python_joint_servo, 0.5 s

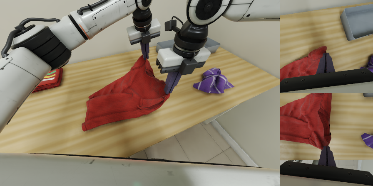R joints 116 32 -100 112 110 -84 61, 390 -97 141, 3 2 -100, 28 -96 -1, 2. L joints 92 5 -74 60 74 -90 -109, 619 -4 143, 29 -11 -95, 28 -94 19, 3. Torso joints 274. Base. Head 3 53. Camera 144 4 435, 60 3 -80, 5 -100 0
right.servo_j([2.027, 0.560, -1.754, 1.954, 1.926, -1.471, 1.061])
right.gripper.move(0.002)
left.servo_j([1.605, 0.087, -1.296, 1.049, 1.286, -1.568, -1.900])
left.gripper.move(0.003)
torso.move(0.274)
base.move(0.000, 0.000, 0.000)
head.move(0.052, 0.921)

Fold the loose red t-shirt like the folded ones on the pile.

right.servo_j([1.959, 0.681, -1.796, 2.023, 1.842, -1.426, 0.979])
right.gripper.move(0.001)
left.servo_j([1.544, 0.032, -1.325, 1.043, 1.225, -1.497, -1.821])
left.gripper.move(0.006)
head.move(0.053, 0.919)
